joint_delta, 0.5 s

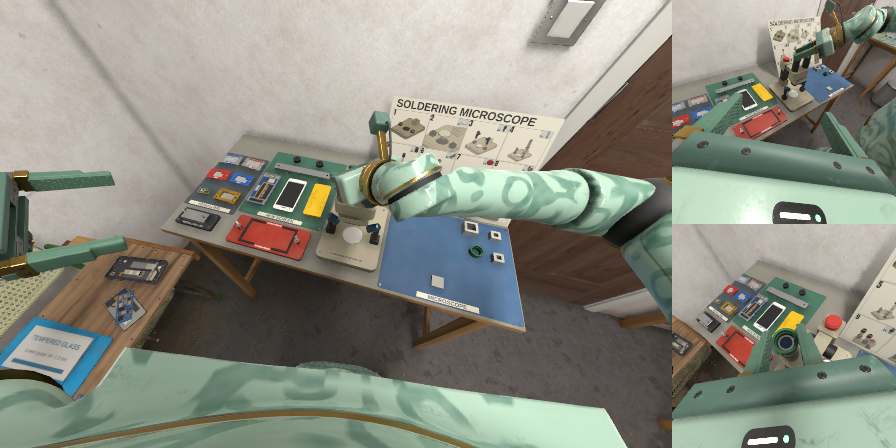R joints 83 27 -87 124 49 -82 -88, 495 27 1009, 69 46 -56, 57 -82 2, 35. L joints -27 39 67 141 -89 91 -68, 299 331 1097, 60 -70 -38, -78 -62 -10, 110. Torso joints 307. Base. Camera 147 8 1332, 56 6 -82, 11 -99 0

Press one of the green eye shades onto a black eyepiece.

R510499502496530498496512 L501500504501502502502500 T499 B500500500
